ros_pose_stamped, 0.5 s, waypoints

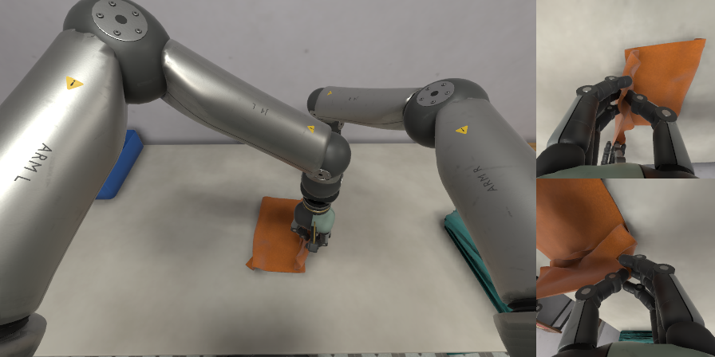R 604 -177 87, -28 1 -96, 81 -53 -24, 0, tips 0 -4 142, 23 0 143, 0 12 148, -23 1 144. L 407 -112 127, -2 -4 -100, 26 97 -4, 0, tips 0 6 143, 23 0 144, 0 -12 148, -23 -4 145. Base. Head 0 48. Camera 135 -2 666, 67 0 -75, 0 -100 0
right_pose: {position: {x: 0.6038, y: -0.1771, z: 0.0872}, orientation: {x: -0.865, y: -0.480, z: 0.124, w: 0.073}}
right_gripper: {position: 0.0000}
right_thumb: {thumb_x: 0.0000, thumb_y: -0.0039, thumb_z: 0.1425}
right_index: {index_x: 0.0230, index_y: 0.0001, index_z: 0.1432}
right_middle: {middle_x: 0.0000, middle_y: 0.0122, middle_z: 0.1482}
right_ring: {ring_x: -0.0230, ring_y: 0.0007, ring_z: 0.1436}
left_pose: {position: {x: 0.4069, y: -0.1116, z: 0.1268}, orientation: {x: -0.129, y: -0.991, z: 0.020, w: 0.007}}
left_gripper: {position: 0.0003}
left_thumb: {thumb_x: 0.0000, thumb_y: 0.0056, thumb_z: 0.1428}
left_index: {index_x: 0.0230, index_y: -0.0005, index_z: 0.1435}
left_middle: {middle_x: 0.0000, middle_y: -0.0124, middle_z: 0.1476}
left_ring: {ring_x: -0.0230, ring_y: -0.0037, ring_z: 0.1449}
base: {forward: 0.0000, left: 0.0000, turn_left: 0.000}
head: {pan: -0.002, tilt: 0.837}

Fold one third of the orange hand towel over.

right_pose: {position: {x: 0.6030, y: -0.2217, z: 0.0454}, orientation: {x: -0.889, y: -0.437, z: 0.123, w: 0.067}}
right_thumb: {thumb_x: 0.0000, thumb_y: 0.0051, thumb_z: 0.1379}
right_index: {index_x: 0.0230, index_y: 0.0000, index_z: 0.1433}
right_middle: {middle_x: 0.0000, middle_y: -0.0005, middle_z: 0.1427}
right_ring: {ring_x: -0.0230, ring_y: 0.0009, ring_z: 0.1436}
left_pose: {position: {x: 0.4118, y: -0.1411, z: 0.0953}, orientation: {x: -0.159, y: -0.987, z: 0.039, w: 0.010}}
left_gripper: {position: 0.0000}
left_thumb: {thumb_x: 0.0000, thumb_y: -0.0043, thumb_z: 0.1378}
left_index: {index_x: 0.0230, index_y: -0.0009, index_z: 0.1431}
left_middle: {middle_x: 0.0000, middle_y: -0.0003, middle_z: 0.1433}
left_ring: {ring_x: -0.0230, ring_y: -0.0001, ring_z: 0.1432}
base: {forward: 0.0000, left: -0.0001, turn_left: 0.000}
